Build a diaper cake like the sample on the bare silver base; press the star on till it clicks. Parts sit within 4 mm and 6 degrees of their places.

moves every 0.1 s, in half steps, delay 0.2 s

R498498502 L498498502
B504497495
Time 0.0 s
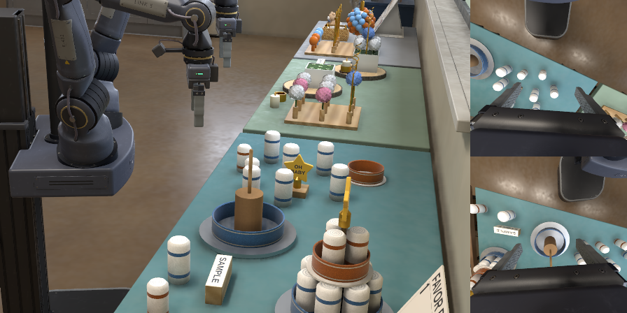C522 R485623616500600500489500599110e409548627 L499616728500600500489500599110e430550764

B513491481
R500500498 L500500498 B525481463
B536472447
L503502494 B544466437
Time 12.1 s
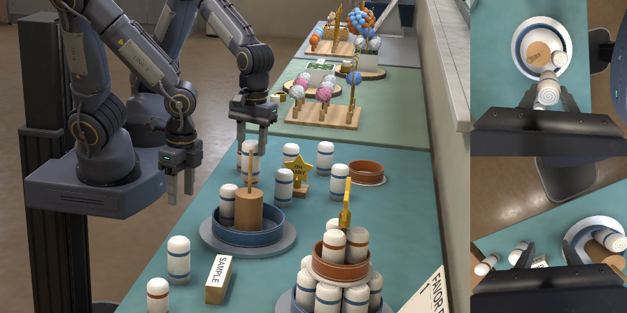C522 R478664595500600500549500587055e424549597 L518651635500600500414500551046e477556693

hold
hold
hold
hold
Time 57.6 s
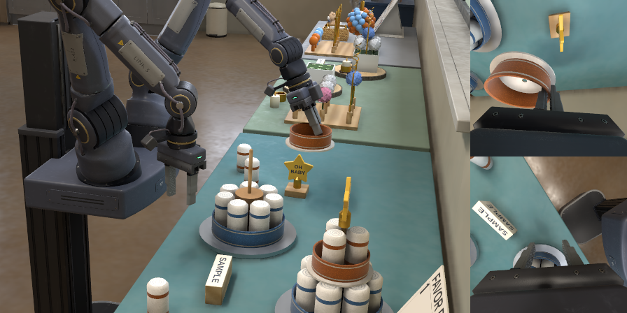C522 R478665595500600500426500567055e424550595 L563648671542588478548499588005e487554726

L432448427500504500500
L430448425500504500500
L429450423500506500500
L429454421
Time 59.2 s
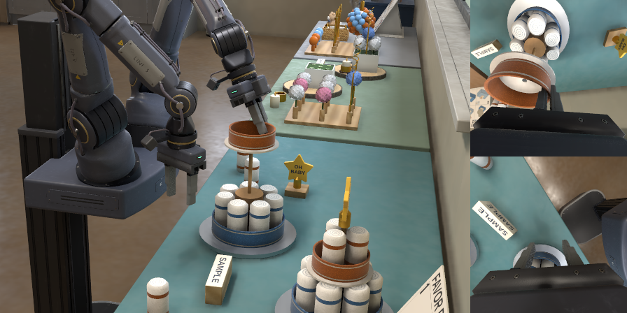C522 R478665595500600500426500567055e424550595 L526635629540588474554500584005e473549708

hold
hold
L498498504
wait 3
L498506502
L500514502
L500520502502500500500
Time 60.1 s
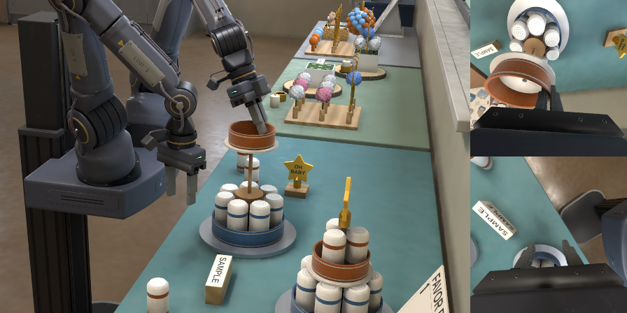C522 R478665595500600500426500567055e424550595 L526635629540588474554500584005e473549709

L498522502
L498532500
L498546502
L498560502
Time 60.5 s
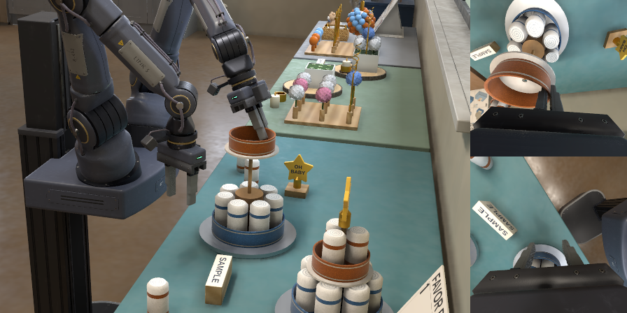C522 R478665595500600500426500567055e424550595 L526639629540588475554499584005e474550707

L498570502
L498576502
L498576502
L498562502
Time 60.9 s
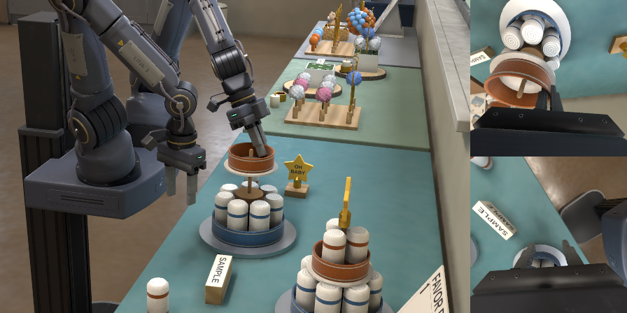C522 R478665595500600500426500567055e424550595 L526651629540588475554499584005e475552700

L498544502
L498526504
L498516504500500500511
hold
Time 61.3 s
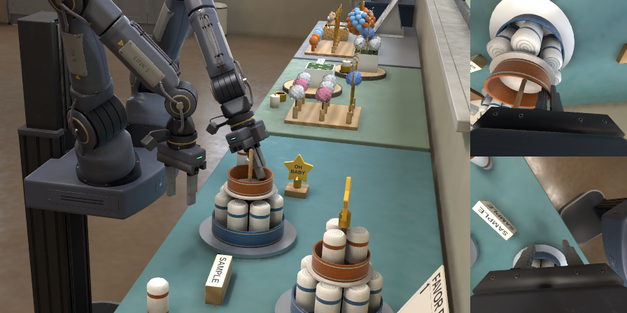C522 R478665595500600500426500567055e424550595 L526665629540588475554499584005e476556691

L498500502
hold
L498496500
L498482502
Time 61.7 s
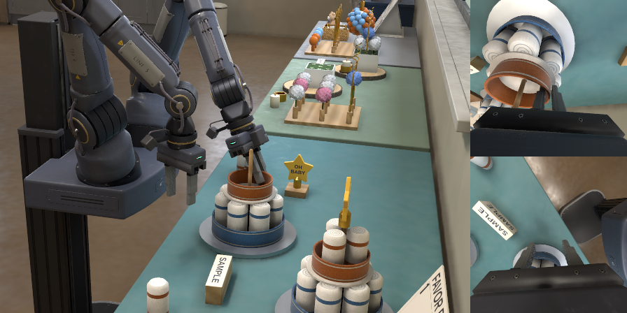C522 R478665595500600500426500567055e424550595 L526667629540588475554499584016e476557689

L498466502e507488529
L499450506
L497442512
L490450533500500502500
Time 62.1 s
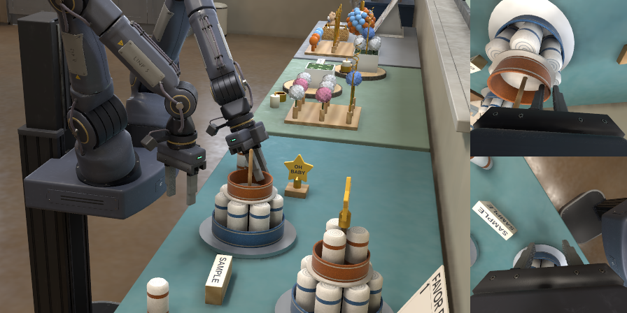C522 R478665595500600500426500567055e424549595 L526664629540588475554499584016e476556692

L484464560502500504500
L477482585505500508500
L473490604507500509500
L471498608507500511500
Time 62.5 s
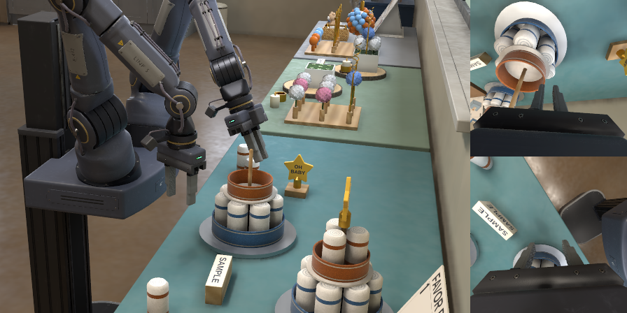C522 R478665595500600500426500567055e424549595 L524653638538589476554499584016e475550708

L470502610510500515500
L470504610510500515500
L470504612510500515500
L469502608510500515500
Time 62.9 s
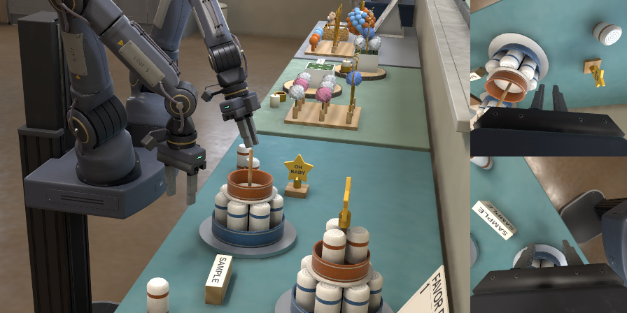C522 R478665595500600500426500567055e424549595 L518653657531593480554500584016e473548721

L468502610510500515500
L470502610510500515500
L470502612512500515500
L470502612512500515500
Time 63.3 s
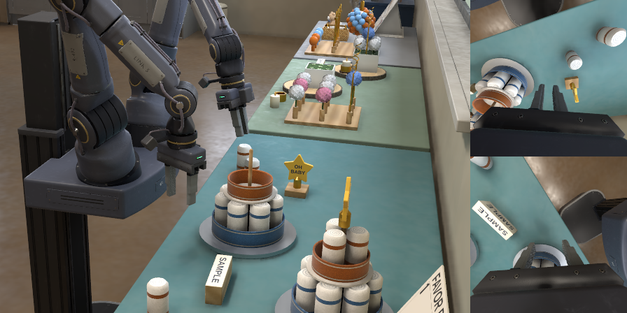C522 R478665595500600500426500567055e424549595 L512654679521597486555500584016e467547738

L469502608510500515500
L470502610510498515500
L471502608511498513500
L473500605509500513500
